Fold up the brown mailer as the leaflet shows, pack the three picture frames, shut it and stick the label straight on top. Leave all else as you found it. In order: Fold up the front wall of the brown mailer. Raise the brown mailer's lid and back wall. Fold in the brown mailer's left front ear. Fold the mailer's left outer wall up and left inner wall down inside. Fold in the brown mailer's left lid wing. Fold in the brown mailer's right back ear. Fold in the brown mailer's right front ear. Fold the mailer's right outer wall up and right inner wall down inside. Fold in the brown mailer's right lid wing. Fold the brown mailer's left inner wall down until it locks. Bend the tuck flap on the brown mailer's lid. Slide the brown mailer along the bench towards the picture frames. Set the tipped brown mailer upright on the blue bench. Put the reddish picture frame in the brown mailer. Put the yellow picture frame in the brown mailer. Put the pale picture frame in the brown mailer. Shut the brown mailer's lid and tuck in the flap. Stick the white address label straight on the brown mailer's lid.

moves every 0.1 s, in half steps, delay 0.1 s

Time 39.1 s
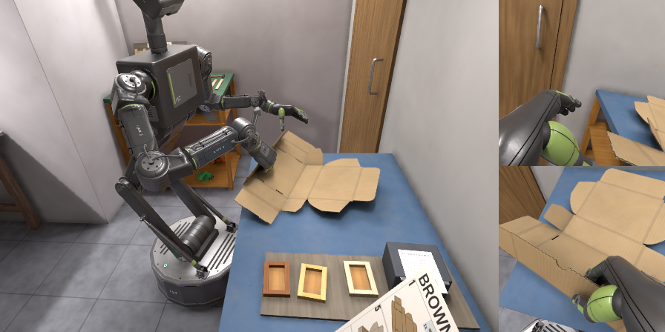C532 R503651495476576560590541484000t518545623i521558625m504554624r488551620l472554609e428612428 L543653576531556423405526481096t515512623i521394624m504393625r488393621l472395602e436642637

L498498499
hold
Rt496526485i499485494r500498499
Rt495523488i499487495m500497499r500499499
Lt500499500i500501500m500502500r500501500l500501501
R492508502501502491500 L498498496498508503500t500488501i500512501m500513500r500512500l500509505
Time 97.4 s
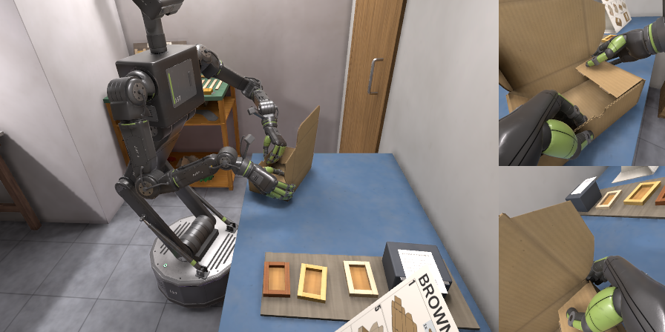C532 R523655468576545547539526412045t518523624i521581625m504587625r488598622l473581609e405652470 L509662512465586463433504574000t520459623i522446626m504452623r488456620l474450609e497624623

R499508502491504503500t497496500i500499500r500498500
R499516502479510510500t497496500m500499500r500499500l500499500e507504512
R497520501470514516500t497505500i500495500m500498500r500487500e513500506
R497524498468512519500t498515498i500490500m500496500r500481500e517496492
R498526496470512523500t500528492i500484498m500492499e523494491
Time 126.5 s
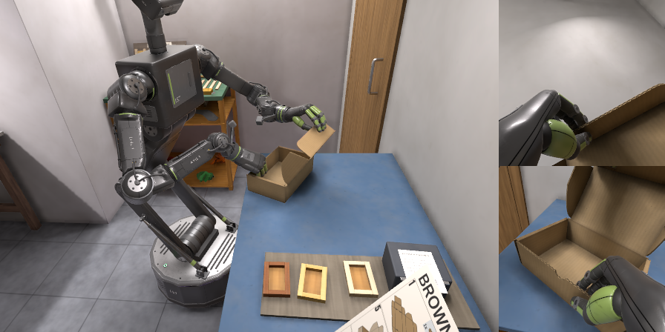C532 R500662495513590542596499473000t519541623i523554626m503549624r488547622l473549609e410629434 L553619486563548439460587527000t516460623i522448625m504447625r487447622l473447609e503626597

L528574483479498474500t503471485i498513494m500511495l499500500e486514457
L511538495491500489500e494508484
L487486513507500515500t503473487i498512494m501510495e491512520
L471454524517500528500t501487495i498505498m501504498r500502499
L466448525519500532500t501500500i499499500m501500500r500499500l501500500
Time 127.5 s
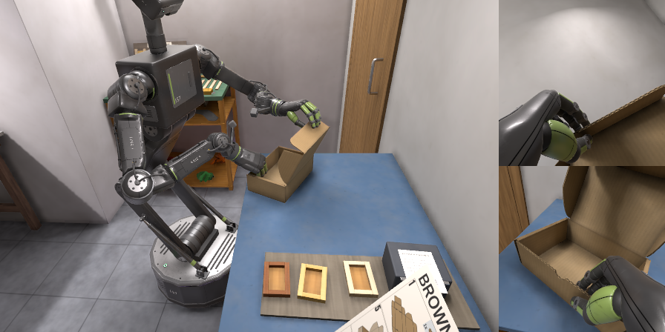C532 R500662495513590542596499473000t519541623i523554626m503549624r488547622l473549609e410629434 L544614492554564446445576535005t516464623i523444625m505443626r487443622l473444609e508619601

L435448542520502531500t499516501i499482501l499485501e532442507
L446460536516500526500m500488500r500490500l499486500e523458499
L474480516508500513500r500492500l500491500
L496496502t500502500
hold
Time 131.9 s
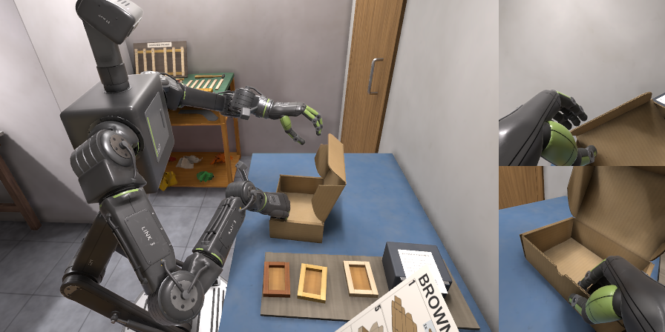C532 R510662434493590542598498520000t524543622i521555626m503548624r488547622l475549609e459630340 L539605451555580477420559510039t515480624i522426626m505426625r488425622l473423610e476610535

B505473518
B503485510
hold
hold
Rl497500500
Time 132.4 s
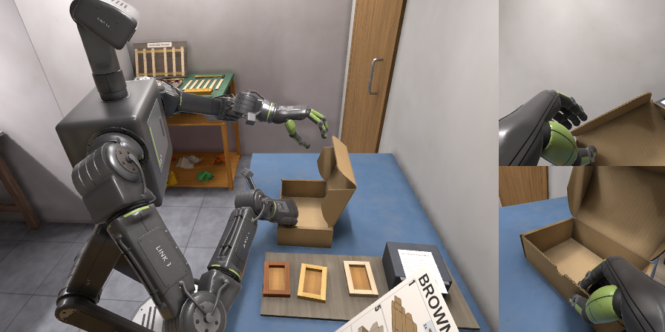C532 R514662428491590542597498526000t524543622i521555626m503548624r488547622l475549609e468630331 L541605446557580481419559505039t515480624i522426626m505426625r488425622l473423610e473610527

hold
hold
hold
hold
hold
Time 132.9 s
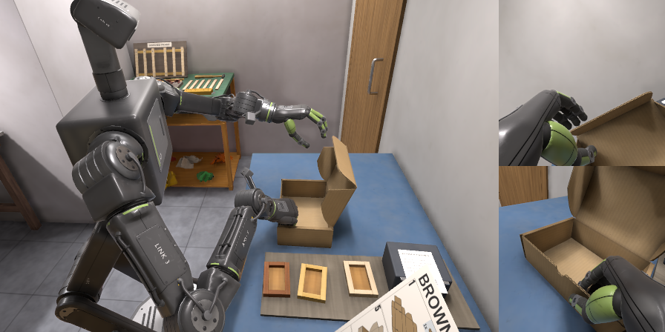C532 R514662428491590542597498526000t524543622i521555626m503548624r488547622l473549609e468630330 L541605447557580480419559505039t515480624i522426626m505426625r488425622l473423610e473610526

R499498502500500500500
B500499501
B500497502
B501494504
B501493505
B501492506
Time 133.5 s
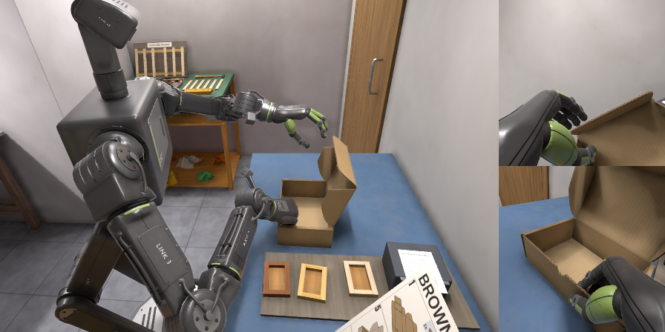C532 R514662428491591541596498526000t524543622i521555626m503548624r488547622l473549609e469630330 L541605447557580480419559505039t515480624i522426626m505426625r488425622l473423610e473610526

B501491506
B502490507
B502490507
B501490507
B501491507
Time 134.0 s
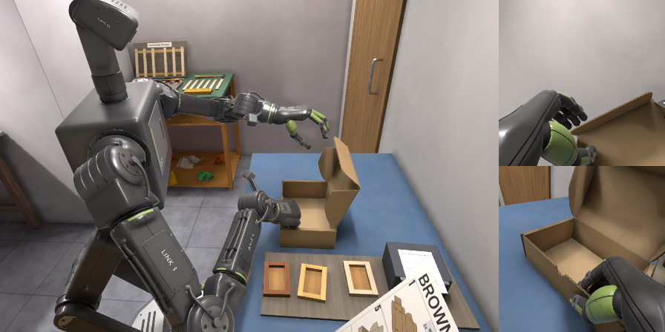C532 R515662426490590541596498529000t524543622i521555626m503548624r488547622l473549609e472630326 L542605445557580482419559503039t515480624i522426626m505426625r488425622l473423610e472610522

B501491506
Rt498533481l501500500 B501492505
B501494504
B501496504
hold
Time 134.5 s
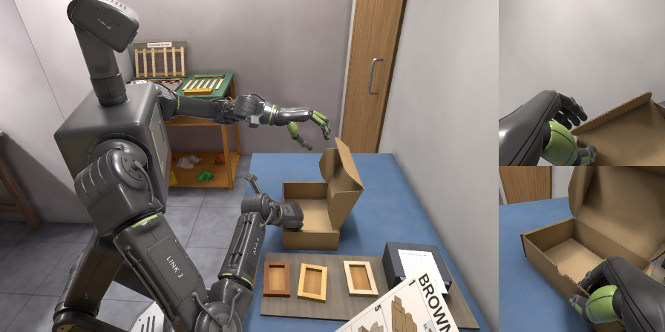C532 R516662423489590541595498531000t524543622i521555626m503548624r488547622l474549609e476630323 L542605443558580483419559501039t515480624i522426626m505426625r488425622l473423610e471610519

Rl499500500
hold
hold
hold
R498498499500500500500
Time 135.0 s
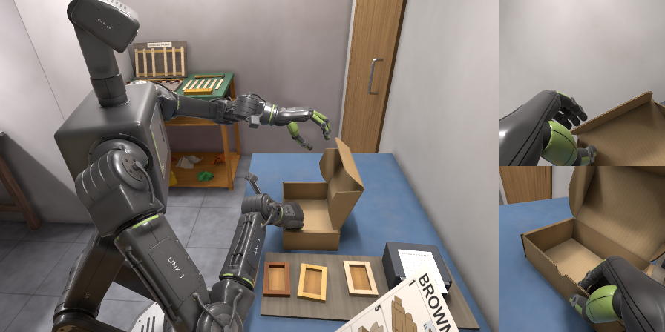C532 R517662424489590541595498531000t524543622i521555626m503548624r488547622l473549609e476630323 L542605444558580483419559501039t515480624i522426626m505426625r488425622l473423610e471610519

hold
hold
hold
hold
hold
hold
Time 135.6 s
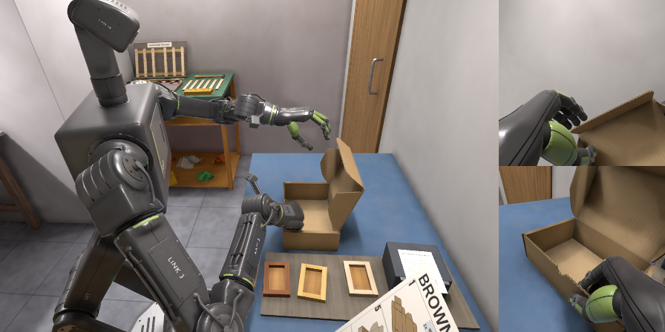C532 R517662423489591541595497531000t524544622i521555626m503548624r488547622l473549609e476630323 L543605444558580483419559501039t515480624i522426626m505426625r488425622l473423610e471610519

hold
hold
hold
R497498501500500500500
hold
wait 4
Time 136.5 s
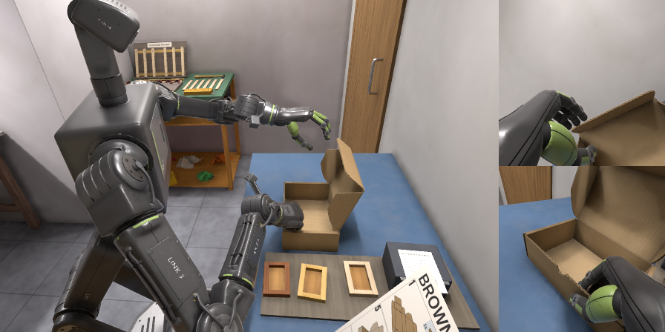C532 R516662423489591541595497531000t524544622i521555626m503548624r488547622l473549609e476630323 L543605444558580483419559501039t515480624i522426626m505426625r488425622l473423610e471610519

hold
B500499501
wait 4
R497498501500500500500
hold
hold
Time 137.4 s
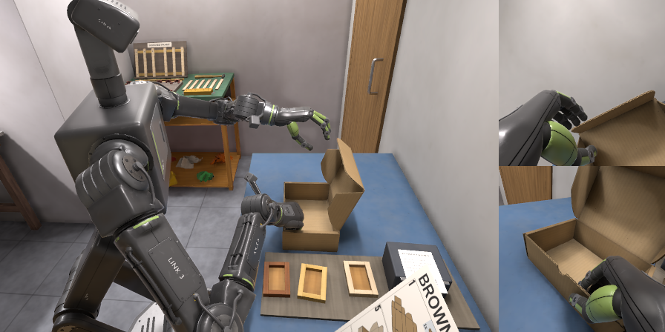C532 R516662423490591541595497532000t524544622i521555626m503548624r488547622l473549609e476630323 L543605444558580484419559501039t515480624i522426626m505426625r488425622l473423610e471610519

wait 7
R497498501500500500500
hold
hold
hold
hold
hold
B500499501
hold
hold
hold
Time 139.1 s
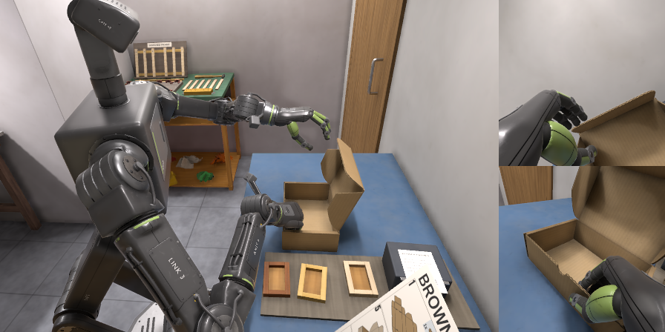C532 R516662423489591541595497532000t524544622i521556626m503548624r488547622l473549609e476630322 L542605444558580484419559500039t515480624i522426626m505426625r488425622l473423610e470610519

hold
R497498501500500500500
hold
hold
Rt497531481i498476488m502492495
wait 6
R497498501500500500500
hold
hold
hold
hold
Rt496528484i497478490
Rt495521490i498483493m501494497 B500498501
B500497502
hold
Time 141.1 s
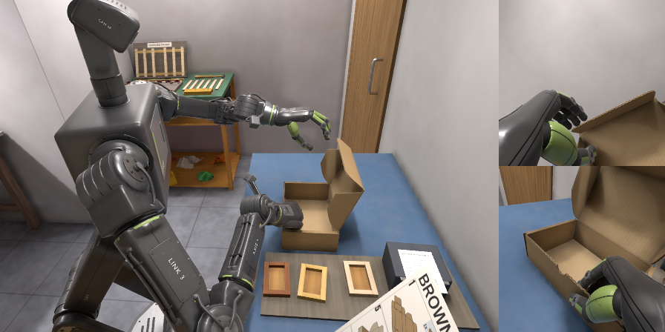C532 R516662423490591541595496532000t524544622i522556626m504548624r488547622l473549609e476630322 L543605444558580484419559500039t515480624i522426626m505426625r488425622l473423610e470610519

Rm501494496
hold
hold
hold
Rm500493495
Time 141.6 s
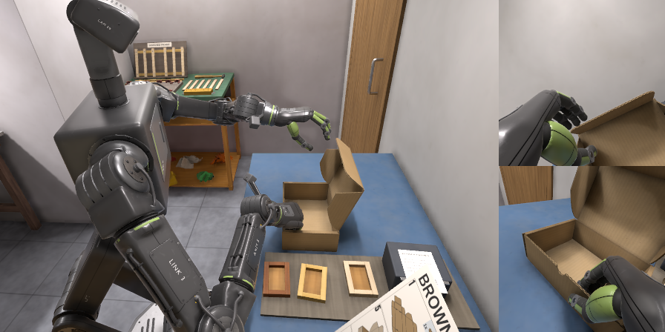C532 R516662423490591541595496532000t524543623i523556626m505548624r488547622l473549609e476630322 L543605443558580484419559500039t515480624i522426626m505426625r488425622l473423610e470610518

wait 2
Rt496522489m501495497
R497498501
hold
Rm500493496
hold
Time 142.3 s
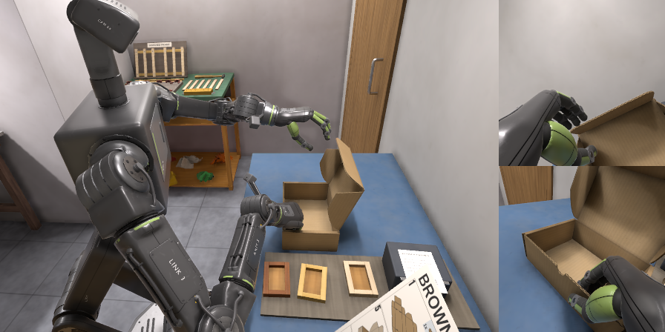C532 R516662423490591541595496532000t525543623i523556626m505548624r488547622l473549609e476630322 L543605443558580484419559500039t515480624i522426626m505426625r488425622l473423610e470610518

Rm500494497
Rm501497498
hold
hold
Rm501495498
hold
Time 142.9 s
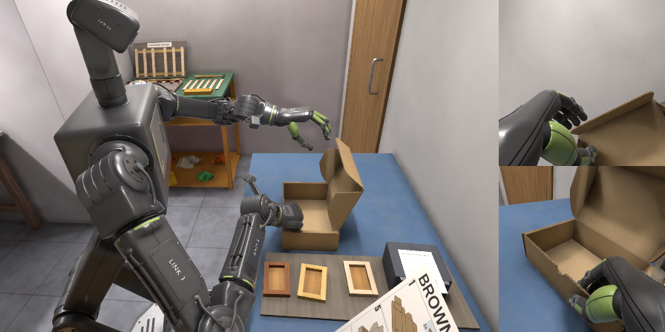C532 R516662423490591541595496532000t525543623i523556626m504549624r488547622l473549609e476630322 L543605443558580484419559500039t515480624i522426626m505426625r488425622l473423610e470610518

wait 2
Rt497526487i497481492m501493496
Rt498529483i497479490m501492495
Rt497528485i496480491m501493496
Rt496524488i497482492m501494496 L496496509
Rt497527486i498479491m501493496 L488490545
Rt497526487i497481492 L482486582
Rt497527485i499479490m500491495 L478486599
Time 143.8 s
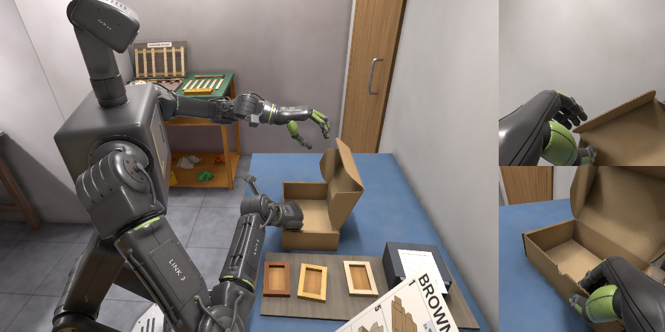C532 R516662423490591541595496532000t524543623i520555626m504549624r488547622l473549609e476630322 L542604447558580484419559500039t515480624i522426626m505426625r488425622l473423610e468609521

R495498504t498530482i498477489m501490494 L477490601e416470576
R483498515500504500500t498532481m501493496 L478498599e410464572
R470498526500506500500m502496498 L478504596e404464563
R464500531500506500500t497529484i497479490m502498499 L476510595e401462553
R463498533500506500500t496525487i497481492 L472514590499502502500t500507500i499494500m499493500r500494500l500494500
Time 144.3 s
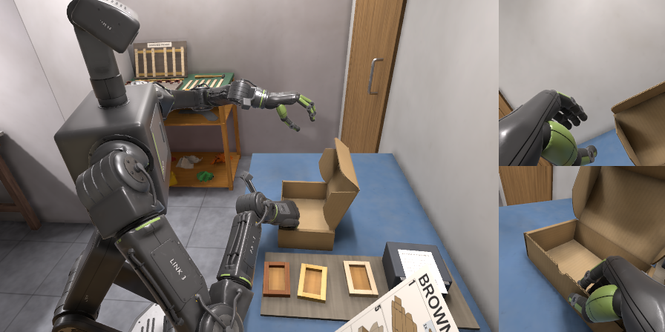C532 R512662427491591541596496529000t525544622i523556626m503548624r488547622l473549609e475634327 L536604476558580484419559500039t515480624i522426626m505426625r488425622l473423610e439599543

R463500533500506500500t497528484i497478489m501494496 L461524575494506508500t500515500i499485500m499485500r500485500l501488500
R464498531502506501500t495521490i497482492m501495497 L447536556493510514500
R464498531502506501500t492522489i494486494m500498499 L437546539490514522500
R465498530500506500500t494524488i496483493m500497499 L429554529487516525500l499497499
R465500530500506500500i497481492m500496498 L427558525486518527500
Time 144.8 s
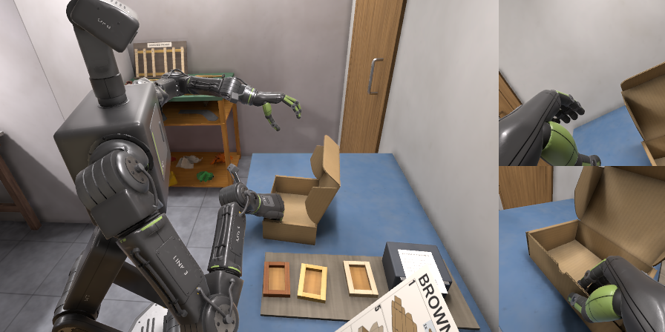C532 R504662435494591542597496524000t526544622i522556626m504547623r488547622l473549609e473640335 L524612492548584476413550503068t515494624i521411626m504412625r488411622l473411609e419587550

R469498527500506500500t496515494i498487495m501498499 L428558524487518525500
R480496515t499504499i500496499m500499500 L435550521489514524500
Rt501498500i503501500m500501500r500501500l500501500 L442544518490514522500l500501500
R498494499t500497500i501503500m500504500r500504500l500504500 L444542518491514520500
R499492497t499495500i501505500m500508501r500507500l499506500 L444544518491514520500l501501501
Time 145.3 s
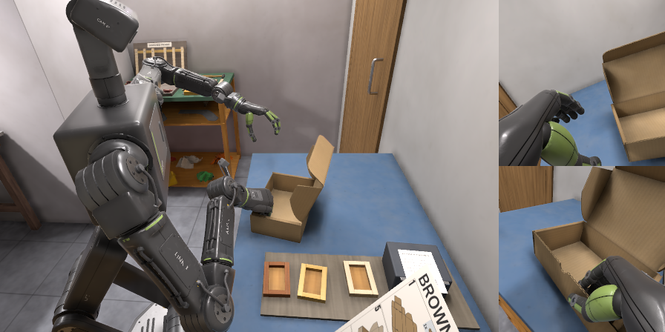C532 R498661441496591542598496520000t526543623i522558627m503548624r488547622l473549609e470644342 L505627498524589461405530511069t515496624i521411626m504411625r488410622l472409608e404575550

R499492497t494479501i500516499m500518501r500522501l499522500 L445544516489514519500
R499492497t492477501i499517498m500521501r500526501l499520501e510496500 L463526508491510513500
R501488498t492485501i499511499m500517501r500518500 Ll499499500
R499460497l501509500
R499426497t497498500m500504500r500502499
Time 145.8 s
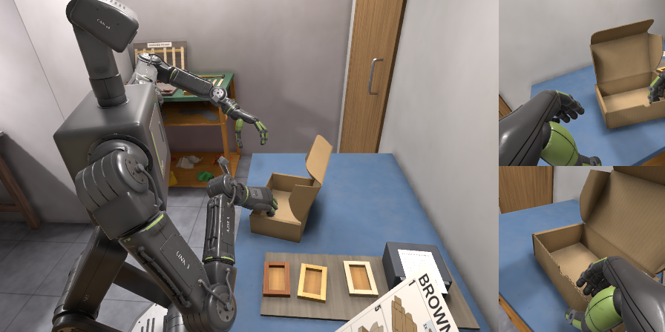C532 R498660441495591542598496520038t518520624i522575625m504571625r488573622l472572610e472644343 L494636502508588453403519518069t515496624i521411626m504411625r488410622l473410609e400571549

R491414492t498487500i500512500m500514500r500513500l500516499 L499498497
R488422482499500502500t499480500i500519500m500520500r500520500l500519497e535484524
R505446467494498501500l500515497
R532472454489496498500
R548494436486496495500
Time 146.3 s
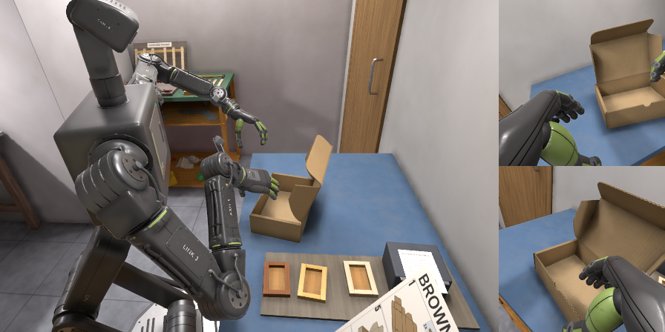C532 R498641437495591540598496521074t515502625i522592626m503591626r488592622l473594607e480640347 L494636502508588453403519518069t515496624i521411626m504411625r488410622l472409609e400571549

R550508423485496497500
R546516415483496496500
R544518414483496496500
R546518415483496496500e488458422
R551518419482496495500l499500500e491456428
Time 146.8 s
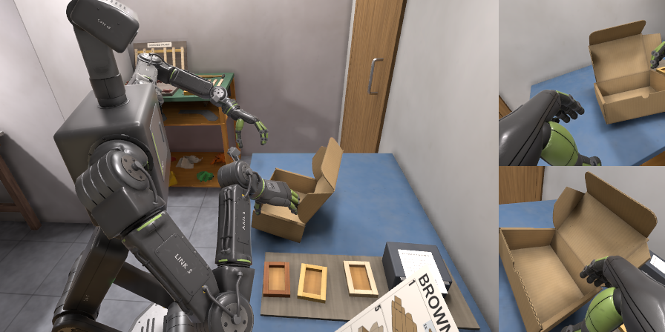C532 R512644415497597525597496526080t515499624i522594625m503594625r488594622l473595607e479629324 L494635502508588453403519518069t515496624i521411626m504411625r488410622l472409609e400571549

R559518424482496495500e492458441
R563518429483498496500
R566516431483498496500
R566516431482496495500
R566518431482496495500
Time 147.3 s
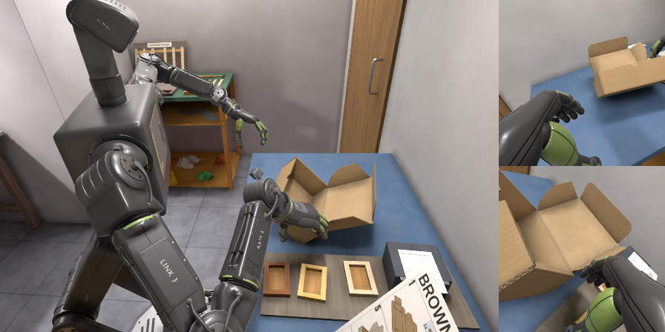C532 R527649396500599511596497529080t515499624i522594625m503594625r488594622l472595607e478621314 L494635502508588453403519518069t515496624i521411626m504411625r488410622l472409609e400571549

R566518431482496495500
R569518431483496493500
R564516435485496494500
R539510457489498498500
R514502483
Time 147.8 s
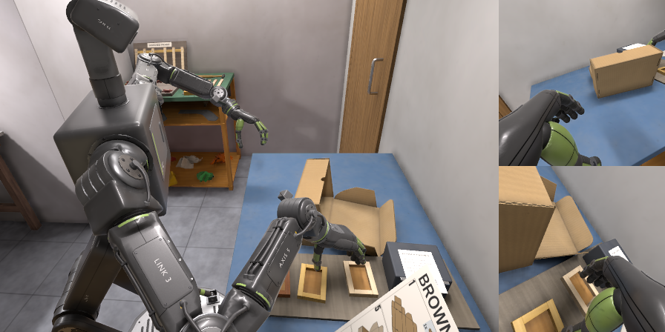C532 R545655378504600494594498534080t515499624i522594625m503594625r488594622l472595607e478615309 L494635502508588453403519518069t515496624i521411626m504411625r488410622l472409609e400571549

hold
hold
hold
hold
hold
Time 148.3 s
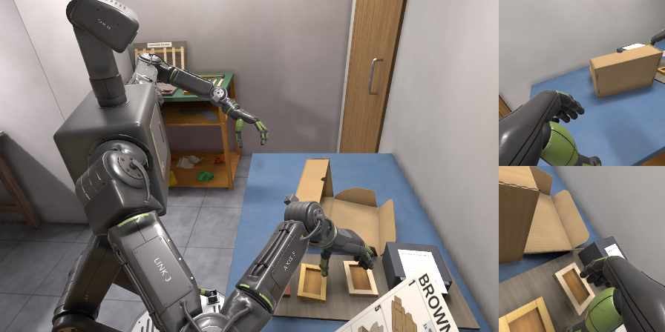C532 R547655376504600492594498534080t515499624i522594625m503594625r488594622l472595607e478614309 L494635502508588453403519518069t515496624i521411626m504411625r488410622l472409609e400571549

L495496497
hold
hold
hold
B500502497
B498510489
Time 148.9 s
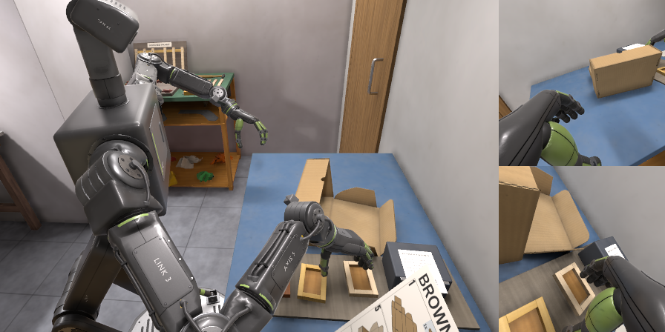C532 R547655376504600492594498534080t515499624i522594625m503594625r488594622l472595607e478614309 L494635502508588453403519518069t515496624i521411626m504411625r488410622l472409609e399571549

R498498499 B496522476
B494534462
B492544450
B491551442
B491556437
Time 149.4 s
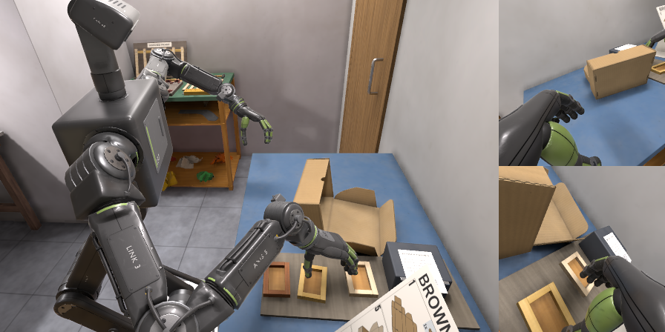C532 R536655374503600492598498522080t515499624i522594625m503594625r488594622l472595607e462615315 L499635506502588452407519530069t515496624i521411626m504411625r488410622l472409609e409571562

B492559434
B492559434
B492555437
B492549443
B493541453
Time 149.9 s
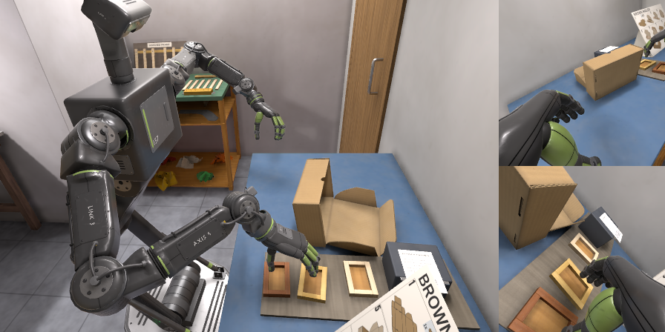C532 R515655377501600491600498498080t515499624i522594625m503594625r488594622l472595607e428614337 L510635514490588453417519552069t515496624i521411626m504411625r488410622l472409609e437571590

B494531464
B496520477
hold
hold
hold
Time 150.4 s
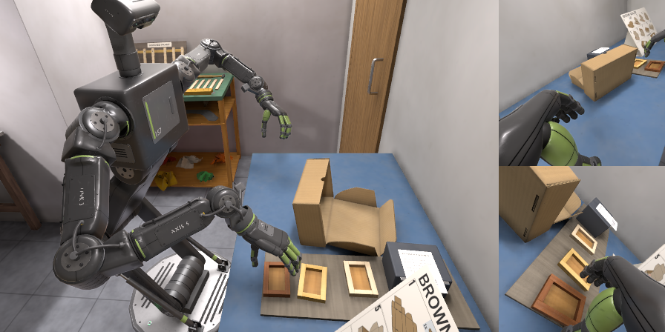C532 R507655379501600491599498488080t515499624i522594625m503594625r488594622l472595607e414614350 L515635516486588454422519560069t515496624i521411626m504411625r488410622l472409609e452571600

hold
hold
hold
hold
hold
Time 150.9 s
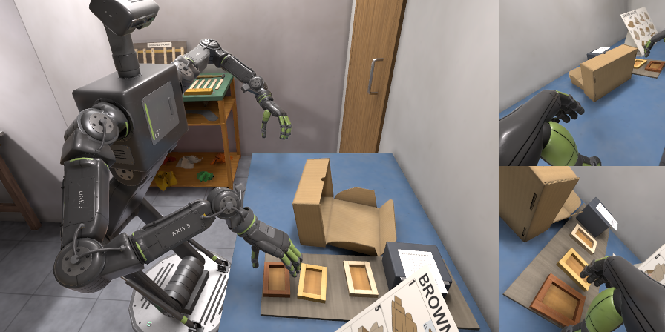C532 R507655379501600491599498488080t515499624i522594625m503594625r488594622l472595607e414614350 L515635516486588454422519559069t515496624i521411626m504411625r488410622l472409609e452571600

hold
R509494504507506507500t500506500i499494500m501494500r500495500l500490503 L514500480506496509500t500493500i500505500m500506500r500506500l500505501
R519490511514512512500t500512500i499488500m501488500r500489500l500481502 L529504464512492518500t500487500i500511500m500512500r500512500l500512501
R528488516516514516500t500512500i500488500m500488500r500489500 L544510457515488520500t500488500i500511500m500512500r500512500l500512500
R529486518519516518500t500511500i500489500m500488500r500488500l500496500 L552510453516484523500t500496500i500510500m500505500r500505500l500508499
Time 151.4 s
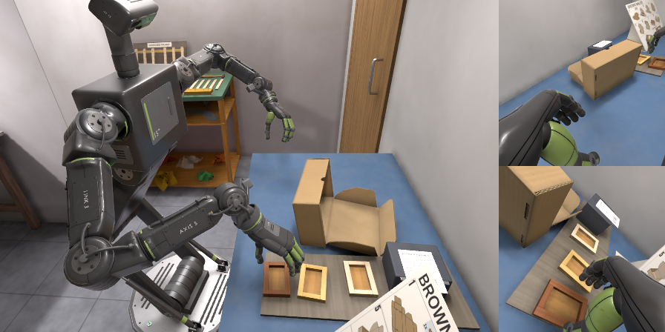C532 R509654381494600498598505483063t515508624i521585626m504585625r488587622l472580609e419615351 L519636511480589459419509558052t515487624i521419626m504420626r488419622l472418610e457576598

R531484519521518519500t500510500i500495500m500495500r500490500l500499500 L555508448519482525500t500497500m500504500r500504500
R530484520521518522500t500503500i500495500m500495500r500495500 L554506445521484526500
R531484521521518522500t500503500i500496500m500497500r500497500 L553508444519484525500t500499500m500501500
R531484519522518520500i500498500m500498500 L551510443519484525500t501490499i500505499m500503499
R530484520521518519500t501514498i500492499m500496499 L550510445521484526500t500498500i501500500m500501500
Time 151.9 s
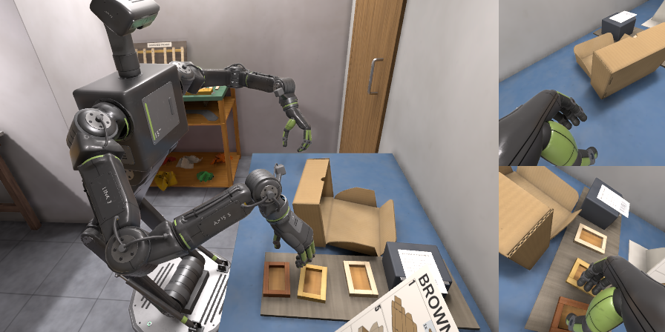C532 R518650387476595520591529470043t515517624i521576626m504575625r488576622l472577609e435615358 L533640497464588469413479544041t515482624i521426626m504425626r488425622l472423609e479596584

R530484520521518519500t500503500i500498500m500499500 L552508446521486526500
R530484520521518519500t499498500i500501500 L552510446519486525500i500497500
R530484520522518520500i500503500 L552510446519484525500
R529486522521518519500 L550510445519484525500
R527488524519516518500t500499500 L548510443519486525500
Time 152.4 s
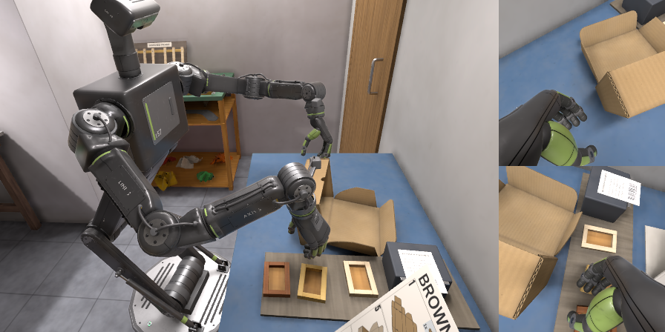C532 R526646394464583543577552464039t515520624i521574625m504574625r488575622l472577609e449612367 L548643483446581479416451525039t515480624i521426625m504426626r488425622l472423609e499600558

R525490531516512516500 L537510446517488521500
R521492541 L513504446511492512500
R514494543502502501500 L496500453
R506496531 L492498473
R501496516 L493498488
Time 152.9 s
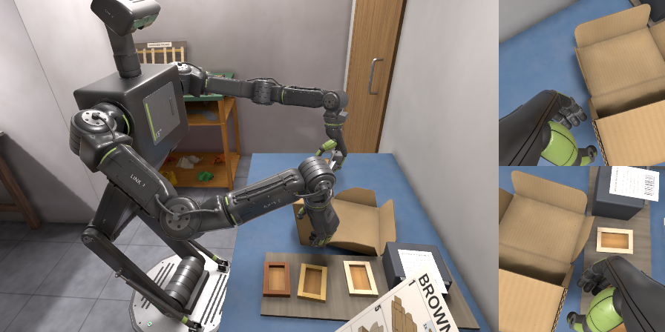C532 R532645404461575553570562464040t515519624i521574625m504574625r488575622l472577609e459609376 L553645469437575483423438514039t515480624i521426625m504426626r488425622l472423609e508597532

R502498511 L496498492
L496498492
R501498503
hold
R497498501
Lt502500500
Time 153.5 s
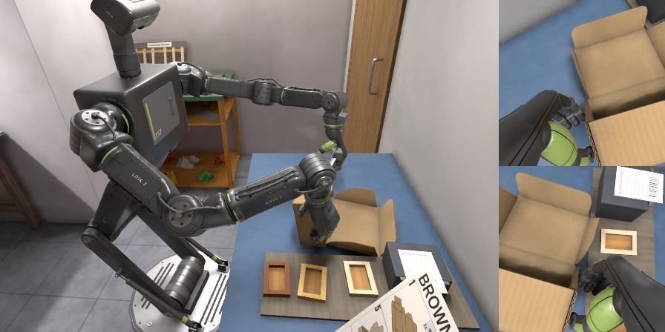C532 R533644405461575553570562464040t514519624i521574625m504574625r488575622l472577609e460609377 L553644468437576482422439514040t514481624i521426625m504426626r488425622l472423609e508597532

Rt502500500
Lt503500500
R498498503501498498500 L496498495i501500500
R498498506504494498500 L494498491497502501500
R492496509501494491500t502501501 L487496494495502494500e499498516
R482494512497496483500 L477494499494502484500t504500501e492506543
R471494514493498476500t503500501 L466492503493500476500i501500501
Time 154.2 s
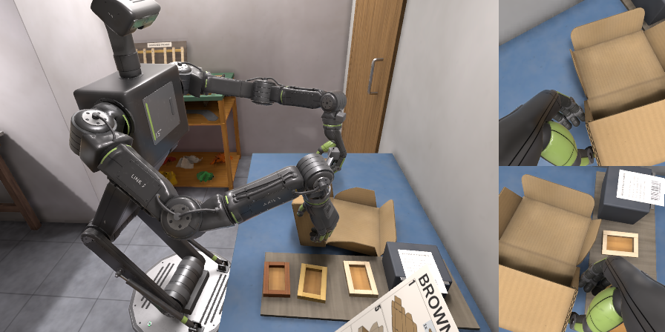C532 R532644406462577552574559466040t514519624i520574625m504574625r488575622l472577609e459610376 L552644468439577482421441515040t513481624i521426625m504426626r488425622l472423609e507597533

R464494517491500470500 L461492507489500470500t505500501
R463496518491500470500t503500500i502500501 L460496509487500469500
R465498520491498470500e447526471 L460498509489500470500t505501500i501500500
R466502521491498470500 L460500509489498470500t505501500
R466504521491496470500t503500500 L459504511489498470500t505501500
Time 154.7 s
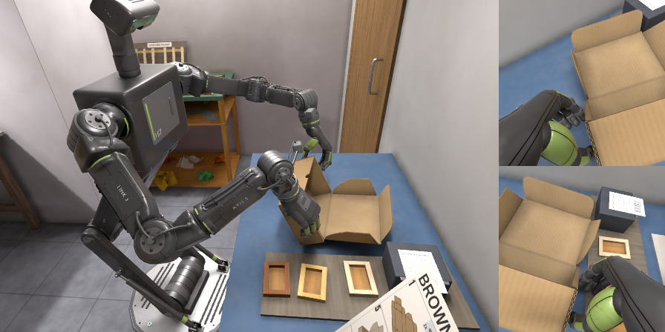C532 R524644408484588544586534462039t514520625i521575626m504574625r488575622l472577609e445618368 L544644470462589475408466519039t514480625i521426626m504426626r488425622l472423609e501601552

R467506523493496468500 L459506513489498470500t506501500
R469510525493494468500t504500500i502500500 L459508513489496470500
R470512526491494470500 L459510513489496470500
R470514526491494470500 L461512515490496469500t506501500
R473518525493494468500t504500500 L461514515490496469500
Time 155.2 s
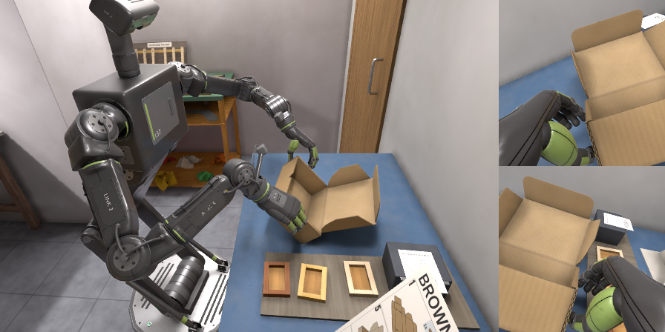C532 R516647412512593535593502463040t515519625i521574626m504574625r488575622l472577609e428626363 L534647475492593465402498518040t514481624i521426626m504426626r488425622l472423609e489606569

R473520522493492468500 L459518513490496469500
R474520524494492469500t503500499 L460520512490496469500
R474522524494494469500 L463520511490496469500t506500500i500500499
R475524522493494468500 L464522510490496469500
R476526520493494468500i501500499 L464524510490496469500e457528517
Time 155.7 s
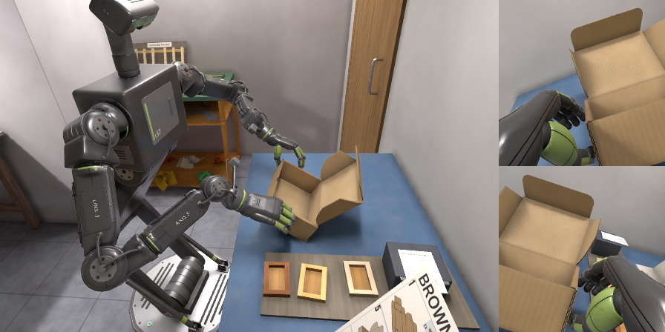C532 R511651415535589529591475467040t515519624i521575626m504574625r488575622l472577609e415631363 L527651478517589458404525514040t515481624i521426625m504426626r488425622l472423609e479611576

R478528519494494469500 L466526508490496469500
R479528517494494469500t503500501 L469526506491496470500
R480528515494494469500t502499501i501501500 L472528505491496470500
R481530514494496469500t501505500i500498500m500499499e435532545 L473530504491498470500i500500501
R482530512494498469500t501511498i499494500m500497499e437534556 L476528500491500470500
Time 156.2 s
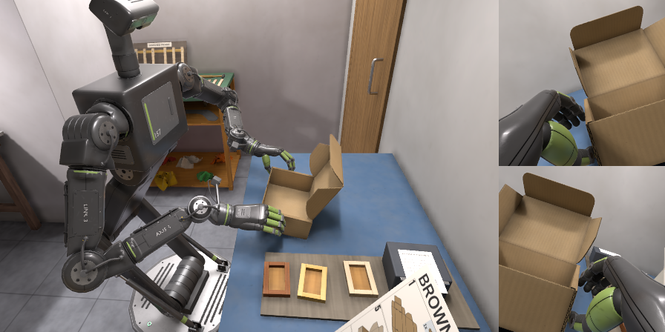C532 R507658417557578525581449473040t515520624i521575625m504574625r488575622l472577609e398638368 L521658481542578453415551508040t515481624i521426625m504426626r488425622l472423609e468619580

R485528511495498472500t501511498e440534566 L481526499494500474500t507500501
R489522509496498481500t501506499m500499500e454528560 L487520498494500481500
R492516509498498489500t501499501i501497500e470520547 L491512499496500488500i500499500
R495510507499498494500t501495502i501498500m500502501e484512528 L495508497497500493500
Re494506513 Lt506501500
